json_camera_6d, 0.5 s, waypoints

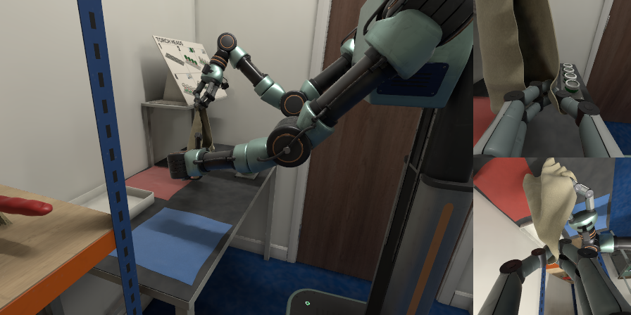R -133 -186 896, -41 91 -7, 73 28 -63, 0, tips 0 -5 144, 12 1 146, -12 0 146. L -92 -16 938, 28 -15 95, 96 12 -26, 0, tips 0 2 146, 12 -5 147, -12 -3 146. Base. Camera 1216, 3 -94 -34
{"right": {"position": [-0.133, -0.186, 0.896], "rotation": [0.549, 0.309, 0.777, 0.726, 0.284, -0.626], "gripper": 0.000, "thumb": [0.000, -0.005, 0.144], "index": [0.012, 0.001, 0.146], "middle": [-0.012, 0.000, 0.146]}, "left": {"position": [-0.092, -0.016, 0.938], "rotation": [0.078, -0.981, -0.179, 0.958, 0.123, -0.258], "gripper": 0.000, "thumb": [0.000, 0.002, 0.146], "index": [0.012, -0.005, 0.147], "middle": [-0.012, -0.003, 0.146]}, "base": [0.000, 0.000, 0.000]}

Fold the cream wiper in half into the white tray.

{"right": {"position": [-0.136, -0.185, 0.896], "rotation": [0.618, 0.320, 0.718, 0.673, 0.256, -0.694], "gripper": 0.000, "thumb": [0.000, 0.022, 0.127], "index": [0.012, -0.022, 0.132], "middle": [-0.012, -0.023, 0.132]}, "left": {"position": [-0.099, -0.014, 0.930], "rotation": [0.082, -0.982, -0.168, 0.958, 0.124, -0.258], "gripper": 0.000, "thumb": [0.000, -0.028, 0.124], "index": [0.012, 0.020, 0.133], "middle": [-0.012, 0.021, 0.132]}, "base": [0.000, 0.000, 0.000]}
